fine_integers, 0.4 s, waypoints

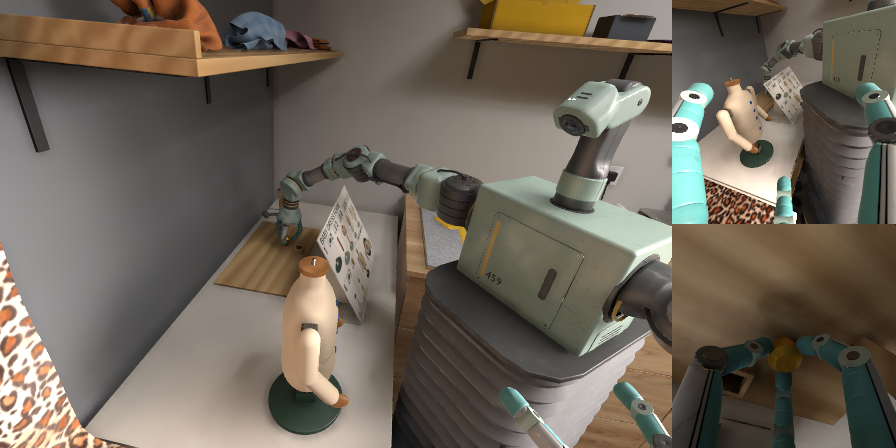R 240 -813 39, 4 -13 -99, -62 -78 7, 30, tips 0 -22 147, 20 11 146, -20 11 147. L 353 213 405, -28 -96 -7, -90 23 37, 142, tips 0 82 147, 71 -41 147, -71 -41 147. Base. Camera 670 281 731, -45 -76 -47, -88 47 8
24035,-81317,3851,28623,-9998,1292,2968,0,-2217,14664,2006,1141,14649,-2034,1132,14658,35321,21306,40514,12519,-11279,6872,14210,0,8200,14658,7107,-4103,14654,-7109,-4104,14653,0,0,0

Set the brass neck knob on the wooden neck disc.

25377,-79404,5751,28587,-9980,1341,1468,0,-980,14113,638,279,13930,-482,263,13913,35321,21346,40509,12540,-11282,6896,14210,0,8202,14656,7110,-4105,14652,-7111,-4104,14652,2,35,0
